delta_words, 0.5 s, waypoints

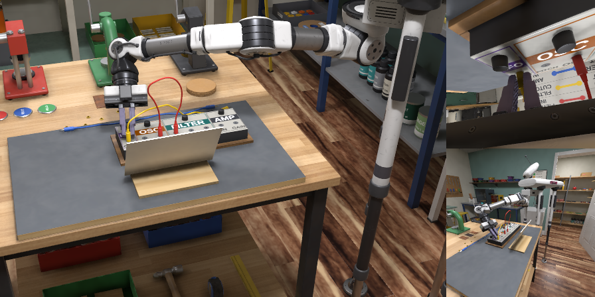R -233 831 1329, 10 68 -72, 99 0 14, 11. Base. Camera 909, 1 55 83, 100 -2 0

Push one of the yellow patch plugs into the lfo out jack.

R down 1 tipaway 0 close 10 B500500500
